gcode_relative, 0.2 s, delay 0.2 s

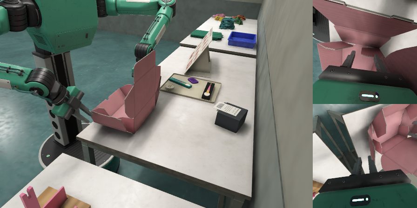R 557 -300 943, 28 52 -81, -19 85 49, 20. L 528 87 890, 2 1 -100, 97 26 2, 59. Base. Camera 1131 -714 1422, -46 72 -52, 82 57 5

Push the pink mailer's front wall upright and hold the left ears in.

T1 G91 G1 X-34.8 Y11.1 Z-12.5 A-0.2 B-0.2 C0.0 S0.4
T2 G91 G1 X-3.3 Y-1.5 Z1.9 A-0.6 B2.5 C1.2 S73.5
